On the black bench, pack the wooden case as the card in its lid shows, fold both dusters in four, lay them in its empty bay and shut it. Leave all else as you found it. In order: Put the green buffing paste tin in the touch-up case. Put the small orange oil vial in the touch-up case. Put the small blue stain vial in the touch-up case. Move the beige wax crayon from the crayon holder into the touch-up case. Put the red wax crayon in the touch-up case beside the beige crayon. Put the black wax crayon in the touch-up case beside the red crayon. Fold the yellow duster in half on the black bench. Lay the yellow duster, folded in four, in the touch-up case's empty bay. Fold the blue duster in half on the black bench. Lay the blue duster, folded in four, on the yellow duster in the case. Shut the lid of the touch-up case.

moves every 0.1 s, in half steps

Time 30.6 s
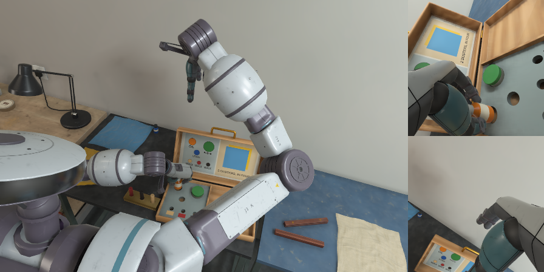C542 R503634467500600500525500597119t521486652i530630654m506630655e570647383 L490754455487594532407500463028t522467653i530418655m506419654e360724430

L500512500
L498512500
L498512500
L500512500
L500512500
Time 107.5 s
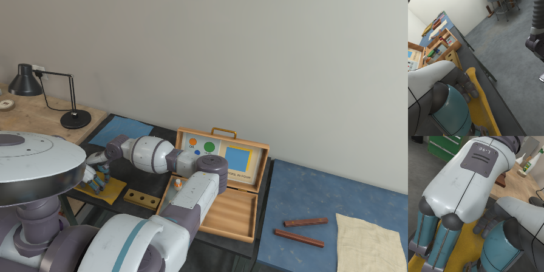C542 R396768467496600492407499537061t521517654i530599655m506599654e521689413 L389768451504600508407501537062t521483653i529401654m506401655e277695393

hold
Rm500501501 Li501499500
Lt501500500
Rt500504500i500498500m500499501 Lt501496500i501501500m500502500
R502508500t500506500i500495500m500496501 L498506500t500494500i500505500m500505500
R502506500 Lm500505500
Rt500505500i500495500m500496501 L498504500m500505500
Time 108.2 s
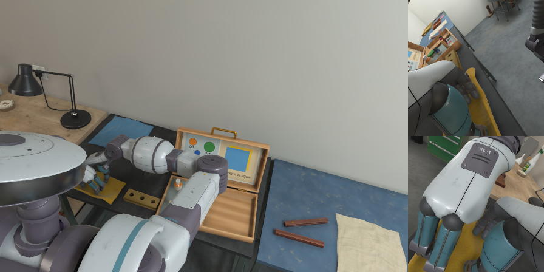C542 R396768467496600493407499537053t521522654i530594655m506596654e521690413 L389768451504600508407500537055t521480653i530404654m506405655e277695393

R502506502t500504500i500495500m500496501 Lt501495500i500504500m500505500
Rt500504500i500495500m500495501 Li500504500m500505500
Rt500504500i500495500m500495500 Lt501496500i500504500m500505500
Rt500505500i500495500m500495500 Lt500496500i500504500m500505500
Rt500505500i500495500m500495500 L500506500t500495500i500504500m500505500
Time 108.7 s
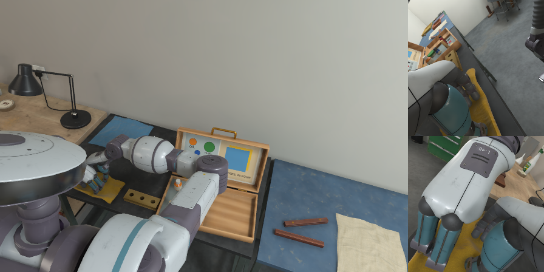C542 R396768467496600492407499537041t521527654i530587655m506591654e521689413 L389768451504600508407500537045t521476653i529408654m506413655e277695393

Rt500505500i500494500 Li500504500m500505500
Rt500505500i500494500m500496501 Lt501495500i500504500m500505500
Rt500505500i500494500m500496501 Lt501495500i500504500m500505500
Rt500506500i500494500m500496501 Lt501495500i500504500m500505500
R502508500t500506499i500494499m500495500 Lt500494500i500504500m500505500
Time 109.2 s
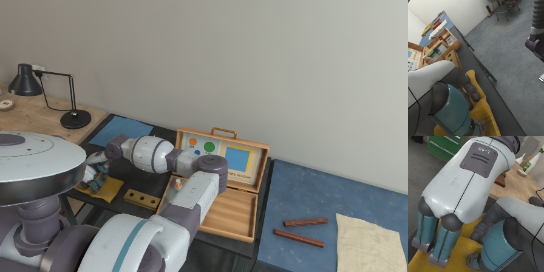C542 R396768467496600492407499537026t522534654i530578655m506584654e521689413 L389768451504600508407500537034t521471654i529412654m506421655e277695393

Rt500506500i500494500m500495500 Lt500494500i501504500m500505500
Rt500505500i500495500m500495500 Lt500494500i501504500m500505500
Rt500504500i500496500m500496500 Lt501494500i500504500m500505500
Rt500506500i500494500m500496501 Lt501494500i500504500m500505500
Rt500506500i500495500m500497501 Lt501494499i500504500m500506499
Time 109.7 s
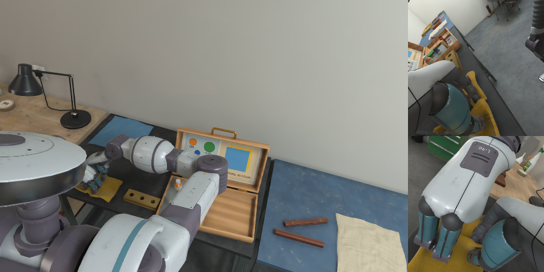C542 R396768467496600492407500537011t522542654i530570655m506577654e521689413 L389768451503600508407500537021t521464654i530417654m506428655e277695393

Rt500506500i500495500m500497501 Lt500493499i500504500m500506499
R500508500t500506500i500494500m500496501 L500504500t500494500i500504500m500505500
Rt500506500i500494500m499496501 L498506502i500505500m500504500
Rt500507499i500493498m499496500 L498506502t500496500i500505500m500505500
R502508500t500503499m500495500 Lt500494500i500505500m500505500
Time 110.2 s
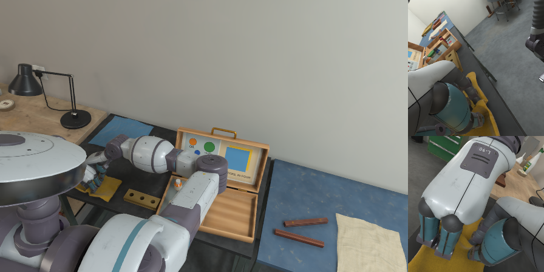C542 R395768467496600492407500537003t522545655i530565655m505571654e521689414 L389768451504600508407500537008t521457654i530423655m506435655e277695393

Rm500495500 Lt500494500i500505500m500505500
Rm500495500 Lt500494500i500505500
Rm500495500 Lt501492499i500505500m500501499
Rm500495500 Lt501497499i500506500
Rt500511497i499495498m500499499 Li500506500
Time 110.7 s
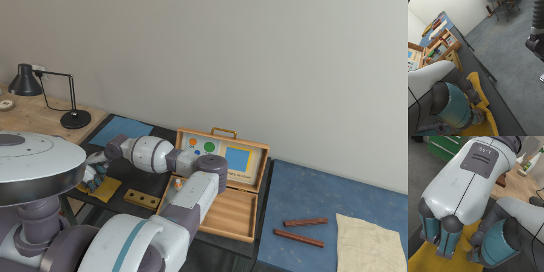C542 R395768467496600492407500537001t522542655i530562655m506565655e521689414 L390767451504600508407500537002t521454654i530429655m505435655e277695393

Rt501523493i499488496m501496498 Li500507499
Rt503533488i498481492m501493496 Lt501491498i500505498m501503499
Rt503536486i498478491m501491496 L496506501t502480494i500511495m501507497
Lt503470489i499517493m501510495
L498506500t504468487i499519492m501512494
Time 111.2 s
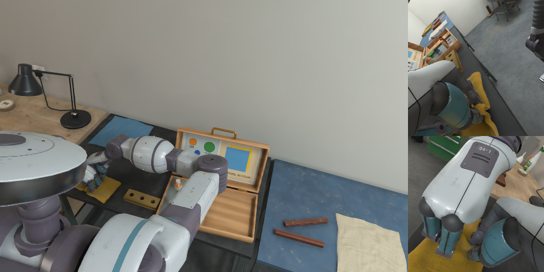C542 R396768467497600492407500537000t523544655i532563655m506563653e521689414 L390767451504600508407500537000t521452654i530432655m506435655e277695393

hold
Rt503535486
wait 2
R500494500 L496494501
R500482500 L498482500
R500468500 L498468502
R502462500 L500464500
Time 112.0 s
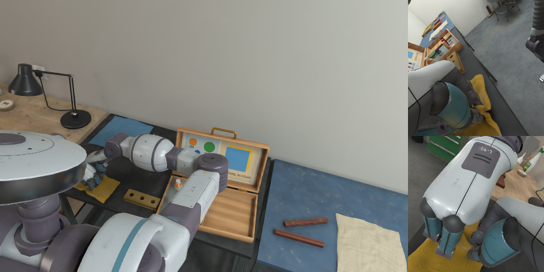C542 R395765467497600492407500537000t522544655i531563655m506563653e521688414 L389764451504600508407500537000t520452654i529432655m506435655e277694394

R502468498 L500468500
R500478498 L500480498
R500492498 L500490500
hold
hold
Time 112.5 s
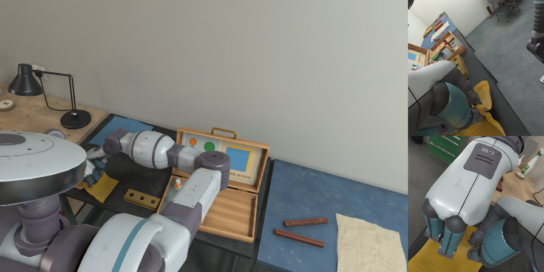C542 R396760466497600492407500537000t522544655i531563655m506563653e522685414 L389759451503600508407500537000t520452654i529432655m506435655e276692394

hold
R500500500
R502488500 L502490500
R506470499500498500500e509478502 L506472499
R512446498500496500500e517464503 L512448498500498500500
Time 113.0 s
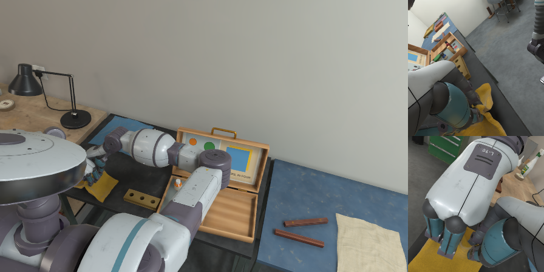C542 R396757466497600492407500537000t522544655i531563655m506563653e523684414 L390757451503600508407500537000t521452654i529432655m506435655e276692394

R520428496500494500500e523458502 L522430496500494500500
R533422494500494500500e535458493 L537426491500494500500
R553426492500494500500e550460483 L557428489498494500500
R573436488500494500500e564466472 L579440485498494500500
R589450485498492500500e573476464 L592450483498494500500
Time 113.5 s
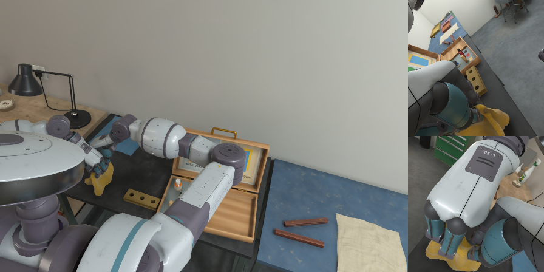C542 R408738464497600493405500532000t522544654i531563655m506563653e533674412 L403738449503600508405500532000t520452654i529432655m506435655e280691401

R599456486498492500500e577480457 L600458481500494500500
R603460483498494500500e576482451 L605458483500492500500
R605462483498494500500e576482447 L606460480
R606466480498494498500e575484443 L608464478500494498500
R608468480500494498500e572486440 L610468478500494498500
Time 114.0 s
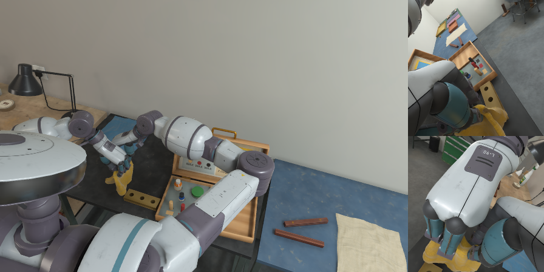C542 R434729460498600492404500527000t522544654i531563655m506563653e553669399 L429729444502600508404500527000t520452654i529432655m506435655e298700416

R610468481500494500500e571484436 L612468477
R612470481e569486432 L614472477500496500500
R616476478498496500500e564490429 L616476476500496500500
R616478476498496498500e560490428 L616478476
R616482476498496498500e557490426 L613480475500498498500
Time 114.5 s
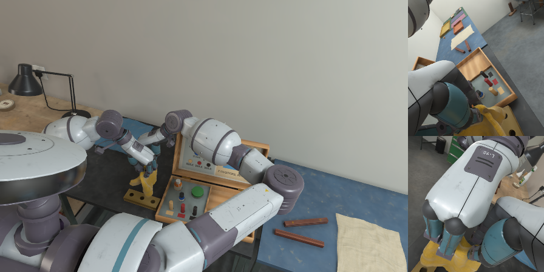C542 R461722454498600492403499523000t522545654i531563655m506563653e570666382 L458722439502600508403499524000t520452654i529432655m506435655e325706431

R615490474e553494425 L613490473500498498500
R618492476e550494421 L615492474
R618492476e546492420 L617492474
R619498474e542494421 L617498472
R617500474e539494424 L615500473
